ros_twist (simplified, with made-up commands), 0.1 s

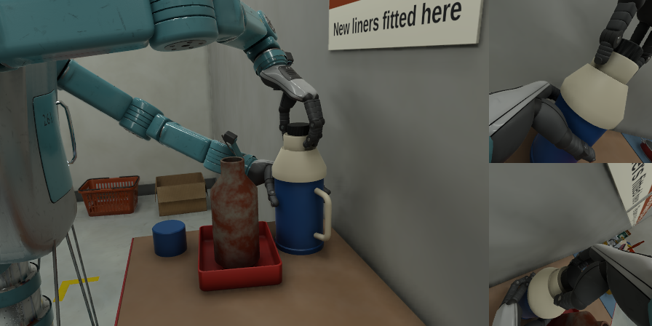R 589 -136 223, 1 0 -100, 35 -94 0, 51, tips 15 13 125, 21 79 126, 4 79 125. L 593 -134 100, 9 -94 -34, -100 -10 0, 94, tips 15 11 123, 21 -101 126, 4 -95 127. Base. Camera 299 -812 379, 25 93 -27, 96 -27 -4

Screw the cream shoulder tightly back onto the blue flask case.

right_twist: {linear: {x: 0.000, y: 0.000, z: 0.000}, angular: {x: 0.00, y: 0.00, z: 0.00}}
right_gripper: {position: 0.055}
right_thumb: {thumb_x: -0.002, thumb_y: -0.017, thumb_z: 0.000}
right_index: {index_x: 0.000, index_y: 0.018, index_z: 0.001}
right_middle: {middle_x: -0.003, middle_y: 0.021, middle_z: 0.000}
left_twist: {linear: {x: 0.000, y: 0.000, z: 0.000}, angular: {x: 0.00, y: 0.00, z: 0.00}}
left_gripper: {position: 0.080}
left_thumb: {thumb_x: 0.000, thumb_y: 0.000, thumb_z: 0.000}
left_index: {index_x: 0.000, index_y: 0.000, index_z: 0.000}
left_middle: {middle_x: 0.000, middle_y: 0.000, middle_z: 0.000}
cmd_vel: {linear: {x: 0.000, y: 0.000}, angular: {z: 0.00}}
